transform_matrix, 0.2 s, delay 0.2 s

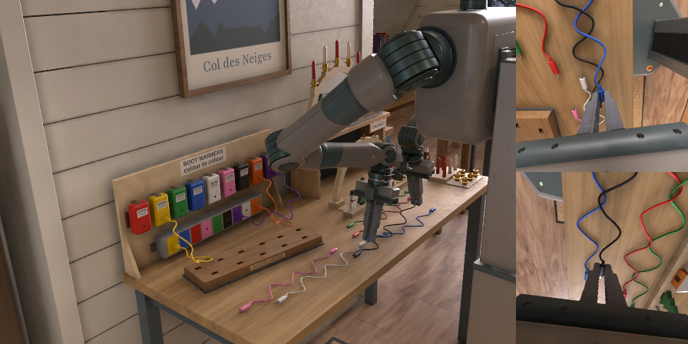R 354 -322 55, 2 -25 -97, 100 9 0, 11. L 308 18 52, -2 26 -97, -100 -7 0, 11. Base. Camera -570 1235 784, 71 -63 -32, -67 -74 -5
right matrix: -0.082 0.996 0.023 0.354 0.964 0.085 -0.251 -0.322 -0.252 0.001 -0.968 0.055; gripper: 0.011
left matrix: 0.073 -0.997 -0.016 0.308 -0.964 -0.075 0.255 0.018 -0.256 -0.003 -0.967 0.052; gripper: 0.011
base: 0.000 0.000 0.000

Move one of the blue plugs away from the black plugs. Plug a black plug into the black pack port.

right matrix: -0.082 0.996 0.019 0.353 0.963 0.084 -0.256 -0.313 -0.257 -0.003 -0.966 0.099; gripper: 0.000
left matrix: -0.161 -0.986 0.044 0.412 -0.952 0.167 0.255 0.026 -0.259 -0.001 -0.966 0.081; gripper: 0.000
